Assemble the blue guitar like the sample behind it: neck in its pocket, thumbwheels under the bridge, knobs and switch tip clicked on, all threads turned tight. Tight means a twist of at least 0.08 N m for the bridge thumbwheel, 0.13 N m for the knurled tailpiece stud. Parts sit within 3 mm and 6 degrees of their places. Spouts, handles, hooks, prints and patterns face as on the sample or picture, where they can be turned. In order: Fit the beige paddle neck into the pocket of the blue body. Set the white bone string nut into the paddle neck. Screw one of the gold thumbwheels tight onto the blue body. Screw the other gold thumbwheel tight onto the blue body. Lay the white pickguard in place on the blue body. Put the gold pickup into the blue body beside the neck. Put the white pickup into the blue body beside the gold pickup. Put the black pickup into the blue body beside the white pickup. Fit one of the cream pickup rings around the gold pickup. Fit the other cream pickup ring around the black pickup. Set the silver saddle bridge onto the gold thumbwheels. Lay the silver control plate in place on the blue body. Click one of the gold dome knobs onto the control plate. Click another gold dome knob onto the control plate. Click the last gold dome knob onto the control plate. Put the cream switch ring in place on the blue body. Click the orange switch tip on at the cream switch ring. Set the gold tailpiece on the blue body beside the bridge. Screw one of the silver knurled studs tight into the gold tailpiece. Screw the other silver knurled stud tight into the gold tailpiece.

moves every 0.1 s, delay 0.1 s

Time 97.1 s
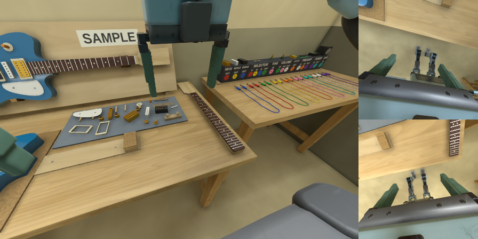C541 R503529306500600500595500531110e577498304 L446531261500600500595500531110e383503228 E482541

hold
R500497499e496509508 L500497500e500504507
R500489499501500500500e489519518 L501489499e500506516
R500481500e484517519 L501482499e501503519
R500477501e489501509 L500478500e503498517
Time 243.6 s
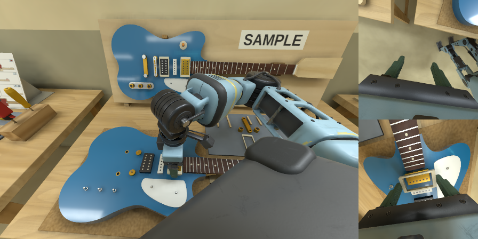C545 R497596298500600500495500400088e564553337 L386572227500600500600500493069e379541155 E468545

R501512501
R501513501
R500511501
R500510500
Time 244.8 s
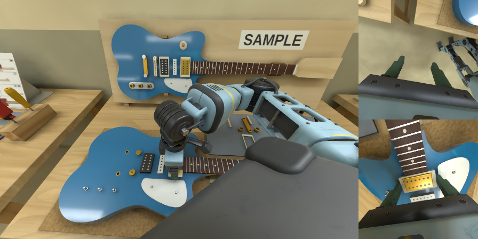C545 R498603298500600500496500400088e565557337 L386572227500600500600500493069e379541155 E468545

hold
hold
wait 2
R500492500
R500483500
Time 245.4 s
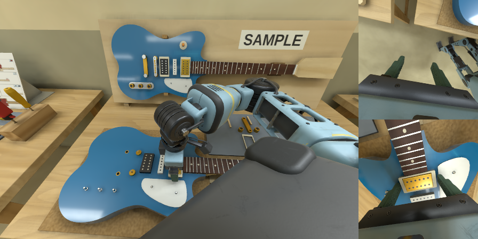C545 R498604298500600500496500400095e565557337 L386572227500600500600500493069e379541155 E468545

R502474502500498500500
R507470505500495500462
R516478512500489500500
R526490519500483500500
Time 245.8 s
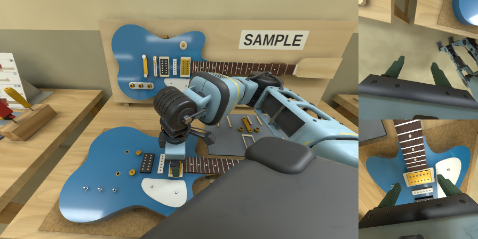C545 R499593299500600500499500400094e566552337 L386572227500600500600500493069e379541155 E468545

R535498526500477500500
R540502529500473500500e556498487
R541504530500472500500e555497482
R541504529500472500500e553497478
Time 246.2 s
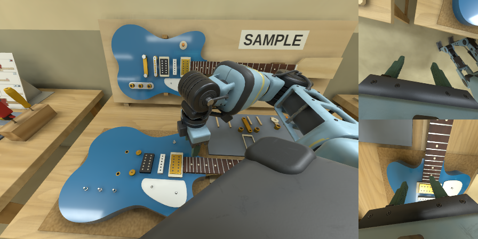C545 R513591310500600500531500405057e586550334 L386572227500600500600500493069e379541155 E468545

R543503527500471500500
R544503524500471499500
R546503519500471499500
R548503514500470500500
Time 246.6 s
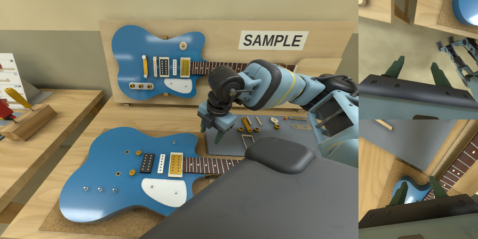C545 R531593322500600500568500426057e609549323 L386572227500600500600500493069e379541155 E468545

R549503509500470500500
R550503505500471500500
R551504504500473500500
R550506503500476500500e530490453
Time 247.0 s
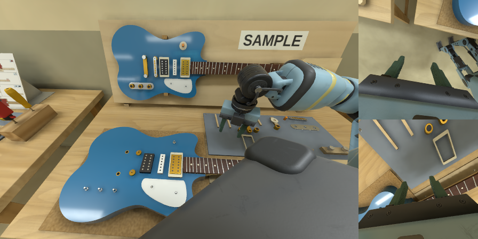C545 R553595327500600500593500462057e628545306 L386572227500600500600500493069e379541155 E468545

R546510502500483500500
R540512502500490500500
R530511501500495499500
R519509501
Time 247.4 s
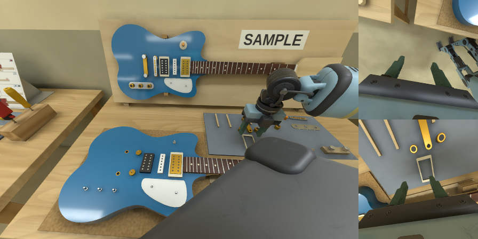C545 R573598329499600500599501488057e639540286 L386572227500600500600500493069e379541155 E468545

R509505501
hold
hold
hold
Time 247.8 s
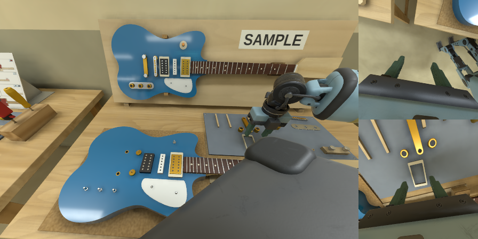C545 R579601329500600500599500489057e640538282 L386572227500600500600500493069e379541155 E468545

R500506500
R501513500
R501522499
R500527499
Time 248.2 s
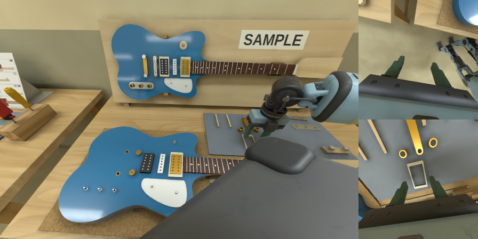C545 R579605329500600500599500489057e640538283 L386572227500600500600500493069e379541155 E468545

R500523500
R500515500
R500508500
R500502500
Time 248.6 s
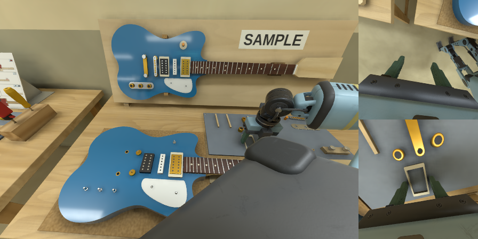C545 R579613329500600500599500489057e640538284 L386572227500600500600500493069e379541155 E468545

hold
R500499500500500500479
R500500500
hold
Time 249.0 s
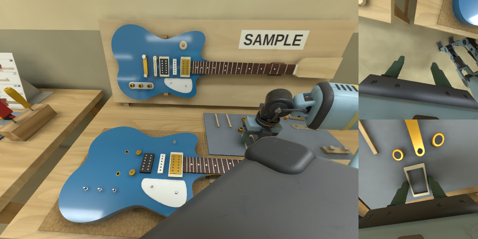C545 R579614329500600500599500489047e640538285 L386572227500600500600500493069e379541155 E468545

hold
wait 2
R500492500
R500481500e502502495
R498466500e503503493
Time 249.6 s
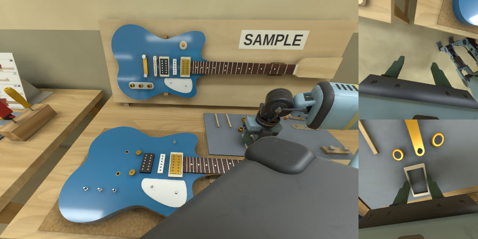C545 R579612329500600500599500489046e640538284 L386572226500600500600500493069e379541155 E468545

R494457500
R482463499
R468475499
R452489498500499500500
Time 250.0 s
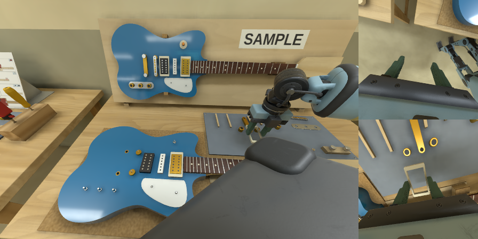C545 R575596328500600500599500489046e640539285 L386571226500600500600500493069e379541155 E468545

R440497497
R435501496500499500500
R434501494e448515560
R434500491500499501500e444511553
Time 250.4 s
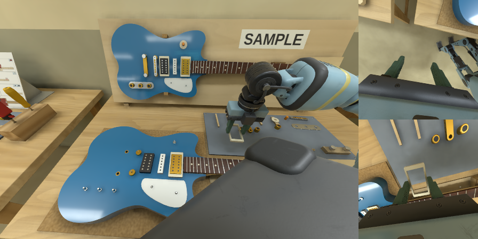C545 R551593327500600500600500490046e626545308 L386571226500600500600500493069e379541155 E468545

R435500489500498501500e440510546
R436501484e434511540
R437501481e431509533
R438500478500499501500e430507525
